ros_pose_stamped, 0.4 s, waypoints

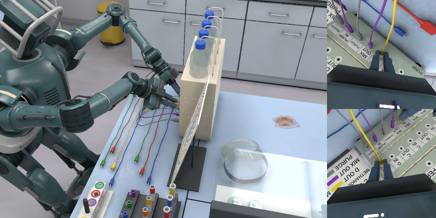R 554 84 158, 70 36 -61, -1 86 50, 12. L 557 252 74, 70 -35 -63, 0 87 -48, 12. Base. Camera 770 -1016 1048, -17 75 -64, 97 23 0
right_pose: {position: {x: 0.5539, y: 0.0838, z: 0.1580}, orientation: {x: 0.095, y: 0.893, z: 0.242, w: 0.367}}
right_gripper: {position: 0.0122}
left_pose: {position: {x: 0.5574, y: 0.2525, z: 0.0740}, orientation: {x: -0.093, y: 0.897, z: -0.232, w: 0.365}}
left_gripper: {position: 0.0121}
base: {forward: 0.0000, left: 0.0000, turn_left: 0.000}

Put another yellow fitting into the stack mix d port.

right_pose: {position: {x: 0.5643, y: 0.0834, z: 0.1589}, orientation: {x: 0.095, y: 0.891, z: 0.244, w: 0.370}}
right_gripper: {position: 0.0004}
left_pose: {position: {x: 0.5661, y: 0.2536, z: 0.0749}, orientation: {x: -0.094, y: 0.894, z: -0.231, w: 0.372}}
left_gripper: {position: 0.0000}
base: {forward: 0.0001, left: 0.0000, turn_left: 0.000}
